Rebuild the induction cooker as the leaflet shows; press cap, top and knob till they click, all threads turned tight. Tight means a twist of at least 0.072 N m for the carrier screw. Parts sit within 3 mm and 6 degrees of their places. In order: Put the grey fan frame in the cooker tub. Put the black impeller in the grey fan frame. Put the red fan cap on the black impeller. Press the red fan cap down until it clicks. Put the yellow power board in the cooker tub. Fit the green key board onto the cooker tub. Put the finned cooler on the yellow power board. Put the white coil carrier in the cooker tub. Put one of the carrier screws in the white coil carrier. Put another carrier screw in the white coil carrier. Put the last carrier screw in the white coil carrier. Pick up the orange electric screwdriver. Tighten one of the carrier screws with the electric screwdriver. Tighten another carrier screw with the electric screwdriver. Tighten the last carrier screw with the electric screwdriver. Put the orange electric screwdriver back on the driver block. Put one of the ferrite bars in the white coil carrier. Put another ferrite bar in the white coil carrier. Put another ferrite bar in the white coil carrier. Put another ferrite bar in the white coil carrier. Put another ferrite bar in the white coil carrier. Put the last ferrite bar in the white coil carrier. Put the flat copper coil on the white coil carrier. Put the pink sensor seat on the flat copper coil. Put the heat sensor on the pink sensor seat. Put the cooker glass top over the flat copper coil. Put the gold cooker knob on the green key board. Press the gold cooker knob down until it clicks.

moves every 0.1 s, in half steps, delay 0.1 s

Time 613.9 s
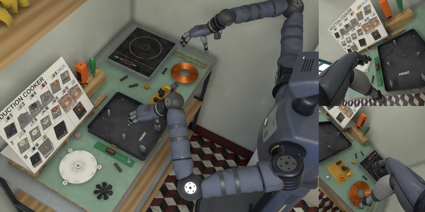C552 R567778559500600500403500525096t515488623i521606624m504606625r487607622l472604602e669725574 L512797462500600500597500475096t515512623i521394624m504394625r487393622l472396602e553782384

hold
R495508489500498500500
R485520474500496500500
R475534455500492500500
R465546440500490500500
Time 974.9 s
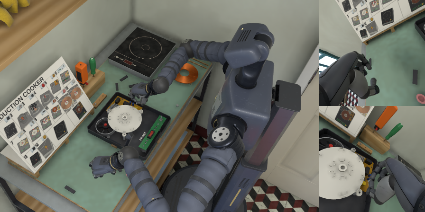C552 R505831514498600501416497555000t518536606i519555607m507544565r490542557l478541552e562792571 L472821415500600500598500481014t518474607i517433608m506456574r490460566l479461559e535762340

R538528486500486498500
R515528494
R504516498
hold
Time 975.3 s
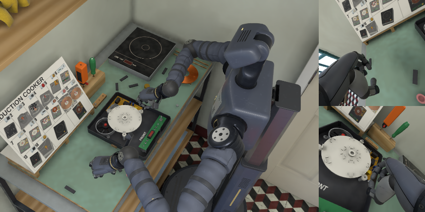C552 R512836511498600501412498547000t518536606i519555607m507544565r490542557l478541552e567794573 L472821415500600500598500481014t518474607i517433608m506456574r490460566l479461559e535762340

hold
hold
R488502499
R478506499
R478510499500498500500
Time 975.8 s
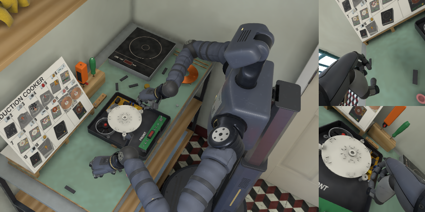C552 R512836511499600501412498547000t518536606i519555607m507544565r490542557l478541552e567794573 L472821415500600500598500481014t518474607i517433608m506456574r490460566l479461559e535762340

R486512498
hold
R500504500
hold
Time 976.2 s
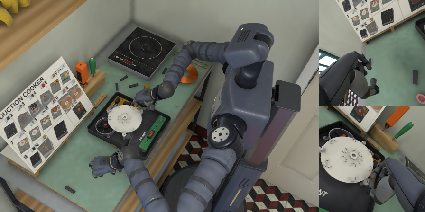C552 R508839511499600501411498546000t518536606i519555607m507544565r490542557l478541552e566794572 L472821415500600500598500481014t518474607i517433608m506456574r490460566l479461559e535762340

hold
hold
R500502500
R500506500
R500508500
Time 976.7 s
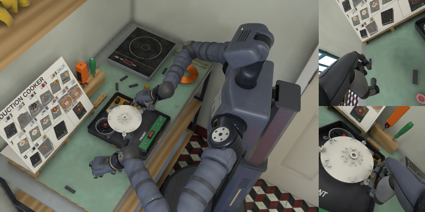C552 R508839511499600501411498546000t518536606i519555607m507544565r490542557l478541552e566794572 L472821415500600500598500481014t518474607i517433608m506456574r490460566l479461559e535762340

R500508498
hold
R502502500t501504497i500497499
hold
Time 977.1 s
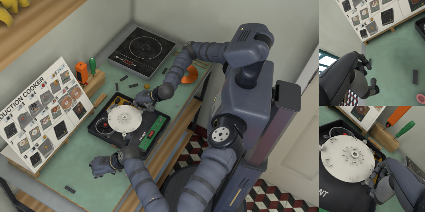C552 R508841510499600501411498546000t518536606i519555607m507544565r490542557l478541552e567795571 L472821415500600500598500481014t518474607i517433608m506456574r490460566l479461559e535762340

hold
hold
R498504500
R498506502
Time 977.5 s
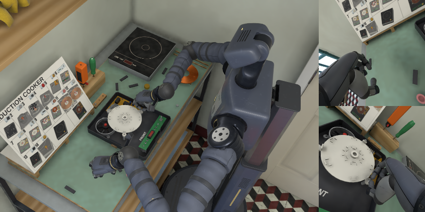C552 R508841511498600501411498546000t518536606i519555608m507544565r490542557l478541552e567795572 L472821415500600500598500481014t518474607i517433608m506456574r490460566l479461559e535762340

hold
hold
R500500500
hold
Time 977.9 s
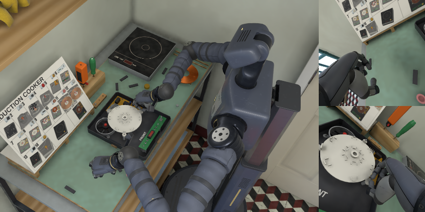C552 R508841511499600501411498546000t518536606i519555608m507544565r490542557l478541552e567795572 L472821415500600500598500481014t518474607i517433608m506456574r490460566l479461559e535762340

hold
Rt500502499i500498499
Rt500500501i500499500
Rt500498500i500502500
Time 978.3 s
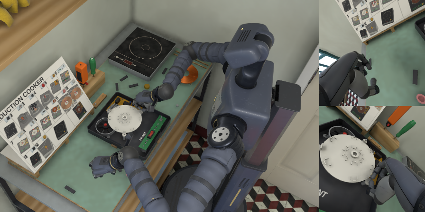C552 R508841511499600501411498546000t518536606i519555608m507544565r490542557l478541552e567795572 L472821415500600500598500481014t518474607i517433608m506456574r490460566l479461559e535762340

Rt500497501i500503500
Rt500496500i499505500
Rt500498500i499505500m500499504r500499504l500500502
Rm500500506
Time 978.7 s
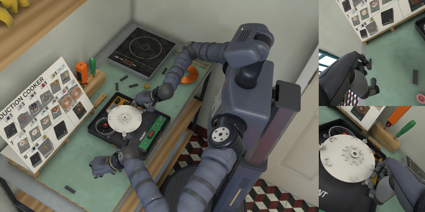C552 R508841511499600501411498546004t518533606i518559608m507544565r490542557l478541552e567795572 L472821415500600500598500481014t518474607i517433608m506456574r490460566l479461559e535762340

Rm500500506l501499505
R496490502500502500500t499500500m499500505r500500502
R485472504500506500500r500500502l500499504
R461468510500514500500t500499500i500501500m500500502r500500502l500500502e471486489
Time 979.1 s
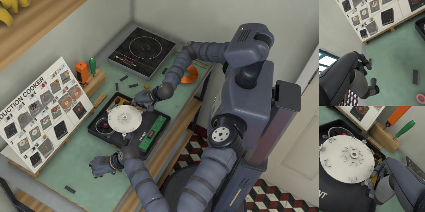C552 R507840511499600501412498547005t518532606i518562608m506543572r490541562l479540557e567795571 L472821415500600500598500481014t518474607i517433608m506456574r490460566l479461559e535762340

R430482516500526500500r500500502e459488473
R407494521500534500500m500500501r500500502l500500501e450494460
R401498523500536500500r500500502e447496452
R401498523500536500500e446492447
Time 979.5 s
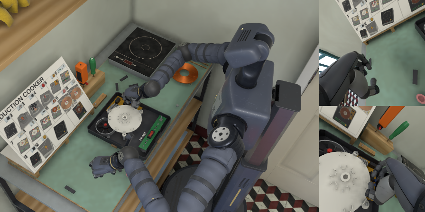C552 R494837514499600501421499561006t518532606i518563608m506543574r490541564l479540559e559793566 L472821415500600500598500481014t518474607i517433608m506456574r490460566l479461559e535762340

R401498523500538502500r500499501e446488441
R401500523502538502500e445484435
R401498523502536502500e442478429
R403502523502536502500e445474421
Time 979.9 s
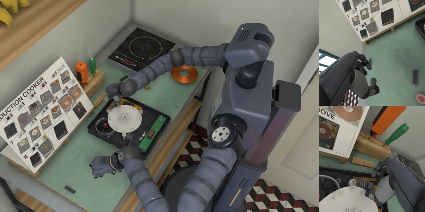C552 R470837519500600501443499582006t518532606i518563608m506543574r490540566l478539560e547791554 L472821415500600500598500481014t518474607i517433608m506456574r490460566l479461559e535762340

R407510521500534502500e446470411
R427524518500526502500e455472418
R452534511502516502500e474484432
R475540507502510502500e486494450
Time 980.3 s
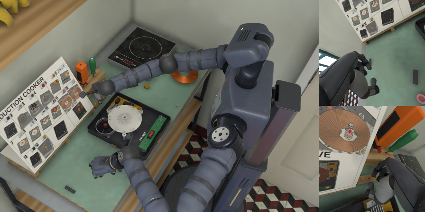C552 R453840523500600501462499593006t518532606i518563608m506543574r490540566l478539560e536784536 L472821415500600500598500481014t518474607i517433608m506456574r490460566l479461559e535762340

R492542503e493498471
R498532504e497498488
hold
R500502500
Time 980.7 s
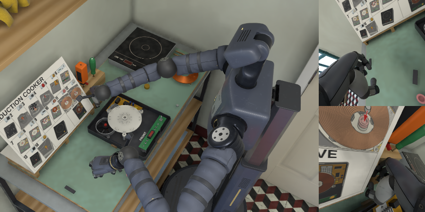C552 R451847524500600501465499594006t518532606i518563608m506543574r490540566l478539560e534783528 L472821415500600500598500481014t518474607i517433608m506456574r490460566l479461559e535762340

hold
hold
R500508502
R500516502
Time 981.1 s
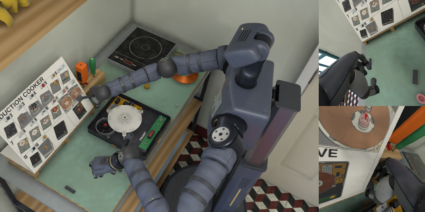C552 R451847524499600502465498594006t518532606i518563608m506543574r490540566l478539560e534783528 L472821415500600500598500481014t518474607i517433608m506456574r490460566l479461559e535762340

R500518500e497498494
R500514500e496494496
R500506500
hold
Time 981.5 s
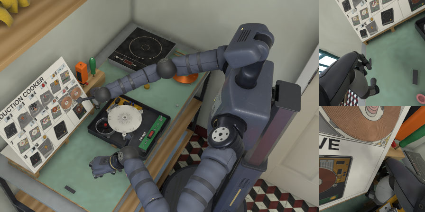C552 R451851524499600502465498594006t518532606i518563608m506543574r490540566l478539560e534783527 L472821415500600500598500481014t518474607i517433608m506456574r490460566l479461559e535762340

hold
hold
R500502500
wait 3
Rt499505500i500495500
Rt500505500
Ri501495500
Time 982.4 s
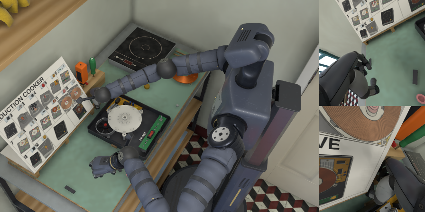C552 R451851524499600502465498594003t517534606i518561608m506543574r490540566l478539560e534783527 L472821415500600500598500481014t518474607i517433608m506456574r490460566l479461559e535762340

Rt500497500i500495500
Ri501495500
Ri501495500
Ri501495500
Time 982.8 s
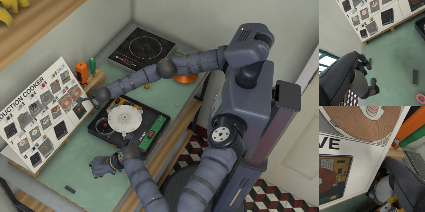C552 R451851524499600502465498594001t517533606i519556608m506543574r490540566l478539560e534783527 L472821415500600500598500481014t518474607i517433608m506456574r490460566l479461559e535762340

Rt500502499i500499499
Rt500505498i500497498m500500498r500501498l501500498
Rm500500497r500500497
Rt501503499m500500497r500500497l501500497
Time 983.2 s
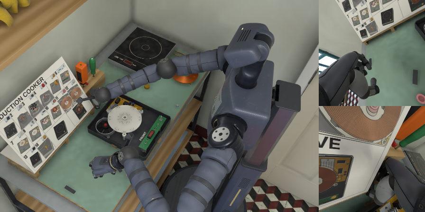C552 R451851524499600502465498594000t517534606i519554607m506543573r490540565l479539559e534783527 L472821415500600500598500481014t518474607i517433608m506456574r490460566l479461559e535762340

Rm500500497r500500497
Rm500500497r500500497l500500498
Rt500502499m500500497r500500497l500500498
hold
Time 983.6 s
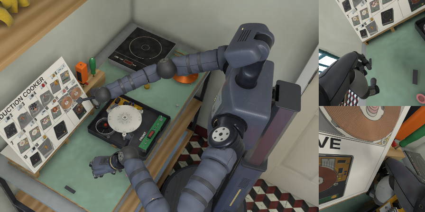C552 R451851524499600501465498594000t518535606i519554608m506543569r490540561l479540556e534783527 L472821415500600500598500481014t518474607i517433608m506456574r490460566l479461559e535762340

R500496500m500500497r500501498l500501498
R502488502
R502480502
R502478502m500501499r499501499l500501498
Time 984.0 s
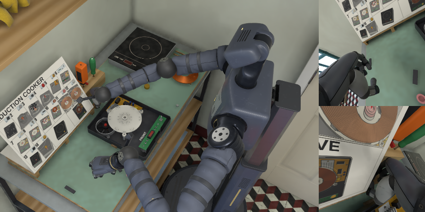C552 R451849524499600502465498594000t517535606i519554608m506543566r491541559l479540553e534783528 L472821415500600500598500481014t518474607i517433608m506456574r490460566l479461559e535762340

R500472500e494482515
R500460500e493474521
R502444496500498500500t500503499i501495498r500501499e497474530
R509432489500494500500e500476538
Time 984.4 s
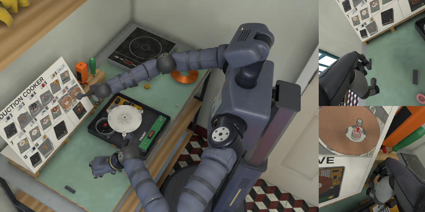C552 R451842524499600502465498594000t517535606i519554608m506544565r490542558l478541552e533780532 L472821415500600500598500481014t518474607i517433608m506456574r490460566l479461559e535762340

R517438474500484500500
R532464453500472498500
R539488440500466498500
R541498438500464500500
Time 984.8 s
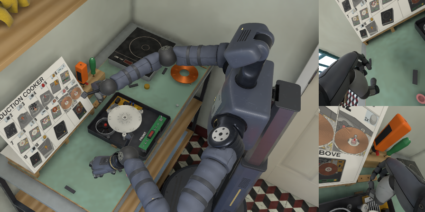C552 R455832518499600502454498589000t517534607i519553608m506544565r490542557l478541552e534777540 L472821415500600500598500481014t518474607i517433608m506456574r490460566l479461559e535762340

R541500438498462500500
R542500436498462498500
R541498438500464498500l500500501e506500515
R542498436500464500500i501496498r500500501e505498513
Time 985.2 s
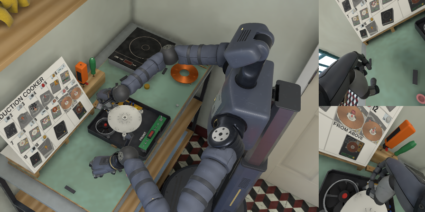C552 R465831503499600501430498571000t517534607i519553608m506544565r490542557l478541552e537779545 L472821415500600500598500481014t518474607i517433608m506456574r490460566l479461559e535762340

R541498438500462500500t500502499i501497498m500500501
R541500438500462500500i500497498m500500502r500499502l501499502
R539500438498464500500
R542500436498464498500m500500502
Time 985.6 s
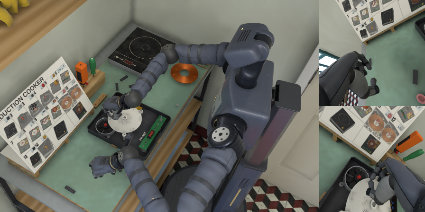C552 R474831490498600501413497549000t517534607i519553608m506544566r490542559l479541554e538780547 L472821415500600500598500481014t518474607i517433608m506456574r490460566l479461559e535762340

R539500438500464498500
R537504442500466500500
R529514457500474500500
R517526476498486500500
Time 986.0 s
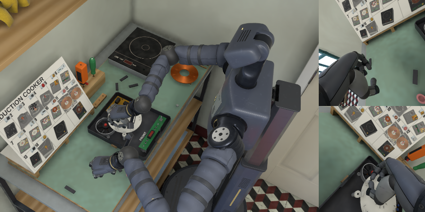C552 R481831479498600501404498528000t517534607i519553608m506544567r490541560l479540554e538781546 L472821415500600500598500481014t518474607i517433608m506456574r490460566l479461559e535762340

R505526493498494500500
hold
R500504502
hold
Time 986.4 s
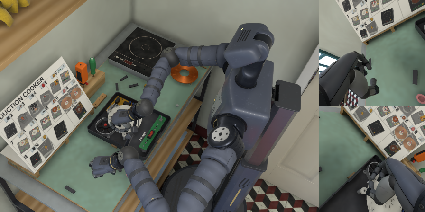C552 R483836475498600500402498521000t517534607i519553608m506544567r490541560l479540554e539783545 L472821415500600500598500481014t518474607i517433608m506456574r490460566l479461559e535762340

hold
R516504502
R528508501
R528512501
R518514502
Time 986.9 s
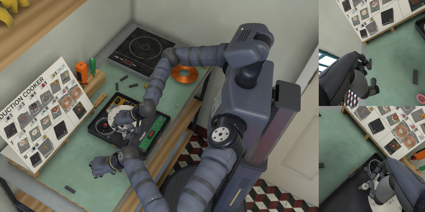C552 R487837476498600500402498521000t517534607i519553608m506544567r490541560l479540554e540784546 L472821415500600500598500481014t518474607i517433608m506456574r490460566l479461559e535762340

R510510501
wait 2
R498500500
hold
R500504500
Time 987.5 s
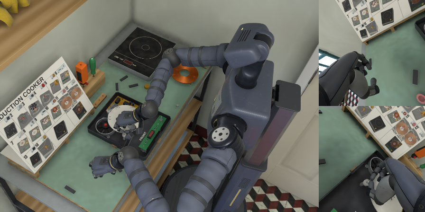C552 R488839476498600500402498521000t517534607i519553608m506544567r490541560l479540554e541786547 L472821415500600500598500481014t518474607i517433608m506456574r490460566l479461559e535762340

R500506500
R500508500
R500508500
hold
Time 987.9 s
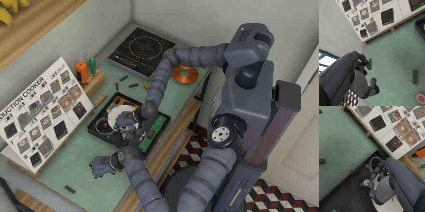C552 R488840476498600500402498521000t517534607i519553608m506544567r490541560l479540554e541786547 L472821415500600500598500481014t518474607i517433608m506456574r490460566l479461559e535762340

hold
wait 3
R502502500
R502506500
hold
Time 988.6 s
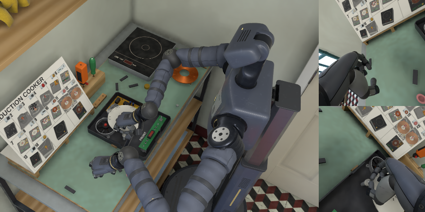C552 R488841476498600500402498521000t517534607i519553608m506544567r490541560l479540554e541787547 L472821415500600500598500481014t518474607i517433608m506456574r490460566l479461559e535762340

hold
Rt499503499r500500501l500500501
hold
hold
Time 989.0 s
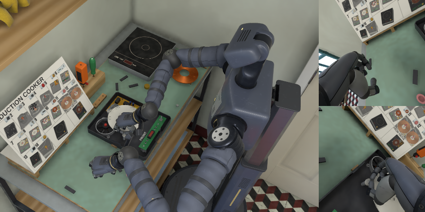C552 R488841476498600500402498521000t517534607i519553608m506544567r490541560l479540554e541787547 L472821415500600500598500481014t518474607i517433608m506456574r490460566l479461559e535762340

Rt500501499i500498499
Rt501500500i500499500r500500499l500500499
Rt501498500i500501500
Rt501496501i500503500
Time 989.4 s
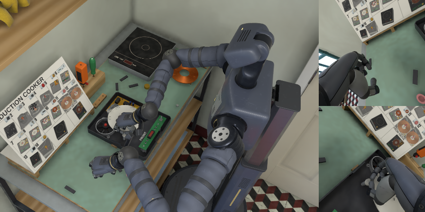C552 R488841476498600500402498521000t517535607i519553608m506544568r490541560l478540555e541787547 L472821415500600500598500481014t518474607i517433608m506456574r490460566l479461559e535762340

Rt500495500i499505499
Rt500498500i499507500m500500502r500500502l501499502
Rt500501500m500499504r500500503l501499504
Rt500502500r500500503
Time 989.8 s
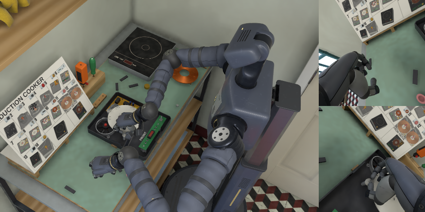C552 R488841476498600500402498521006t517530607i518558608m506544568r490541560l478540555e541787547 L472821415500600500598500481014t518474607i517433608m506456574r490460566l479461559e535762340

R500488500m500499503r500500502
R500468500m500500502r500500502l500500502
R500454500m500500502r500500502
R500452500
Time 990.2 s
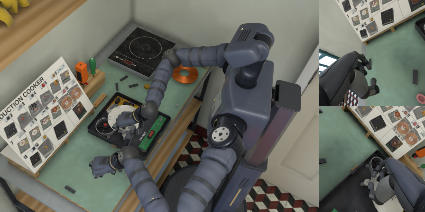C552 R489839476498600500402498521005t517532607i518561608m506543572r490541564l479539558e541786547 L472821415500600500598500481014t518474607i517433608m506456574r490460566l479461559e535762340

R502464500r500499501
Rr500499501
R500496502
hold
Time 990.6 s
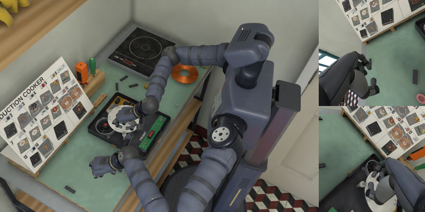C552 R489831476498600500402498521005t517532607i518562608m507543574r490540566l479539559e540783547 L472821415500600500598500481014t518474607i517433608m506456574r490460566l479461559e535762340

hold
Rt500500501i500501502m500500502
Rt501494507i499510510m499501510
Rt501480517i501526517m498515535
Rt499465516i504537513m497544547
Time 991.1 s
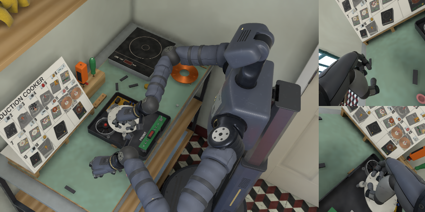C552 R489831476498600500402498521012t518528612i517569616m506543581r490540566l479539559e540783548 L472821415500600500598500481014t518474607i517433608m506456574r490460566l479461559e535762340

Rt498467508i506528505m500557537
Rt497478500i505513499m502542514
Rt498489498i503506498m502524501
hold
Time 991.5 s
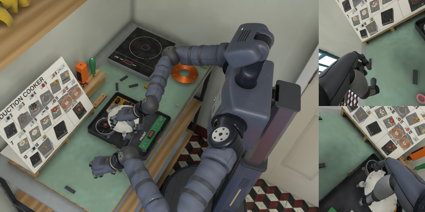C552 R489831476498600500402498521091t516493624i523602626m505597626r490540566l479539559e540783548 L472821415500600500598500481014t518474607i517433608m506456574r490460566l479461559e535762340

hold
hold
R490486515500504500500t500508501i500493500m500491500
R480470534500506500500t500516501i500489500m500488500e498476520
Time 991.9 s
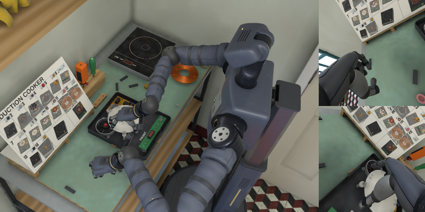C552 R488831476498600500402498522096t515488623i524603625m506606625r490540566l479539559e540783548 L472821415500600500598500481014t518474607i517433608m506456574r490460566l479461559e535762340

R469452555500510500500t500515501i500490500m500488500e498464532
R462442566500512500500t500512500i500490499m500488500
R457436572500514498500t500506500i500496500m500495500
R457434574500514498500i500495500m500495500
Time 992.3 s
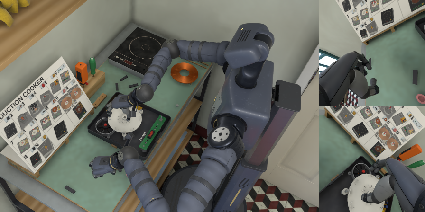C552 R481820488498600500404498529067t515506624i524588625m506589625r490540566l479539559e540777553 L472821415500600500598500481014t518474607i517433608m506456574r490460566l479461559e535762340

R457434574500514500500t500503500i500499500m500499500
R457436574500512500500t500507500i500497500m500497500r500500498l500500498
R455436573500512500500t500501500i500499500m500499500r499500500l501500500e503458525
R453438573500512500500t500498500m500498500r500500501l500500501e500456518
